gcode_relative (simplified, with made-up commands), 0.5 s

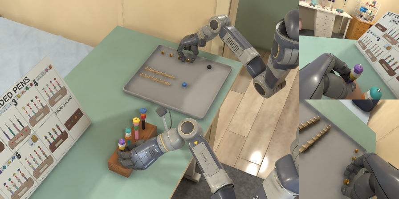R 394 -571 20, 0 0 -100, 94 -35 0, 20, tips 15 29 124, 23 64 125, 6 64 125, -10 40 66, -22 39 60. L 576 15 86, 73 -37 -57, -45 -89 0, 5, tips 15 -37 124, 21 -56 125, 4 -58 126, -12 -52 122, -27 -53 109. Base. Camera 393 808 1111, 9 -71 -70, -99 -12 0

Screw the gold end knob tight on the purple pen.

T1 G91 G1 X0.0 Y0.0 Z0.0 A0.0 B0.0 C0.0 S9.0
T1 M100 (thumb) 0.2 5.4 -0.1
T1 M100 (index) 0.2 -6.8 0.4
T1 M100 (middle) 0.0 -6.1 0.8
T2 G91 G1 X0.0 Y0.0 Z0.0 A0.0 B0.0 C0.0 S0.0
